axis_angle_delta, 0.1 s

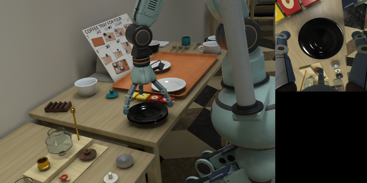R 234 200 831, 0 0 -100, -64 77 0, 142, tips 0 -91 141, 79 46 141, -79 45 141. Base. Camera -252 1000 1305, 49 -77 -41, -86 -50 -11

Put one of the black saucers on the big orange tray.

position: -0.1 -0.3 -2.3; rotation: 0.23 -0.67 0.71 0.1; thumb: 0.0 0.0 0.0; index: 0.1 0.0 0.0; middle: 0.0 0.0 0.0
base: 0.0 0.0 0.0
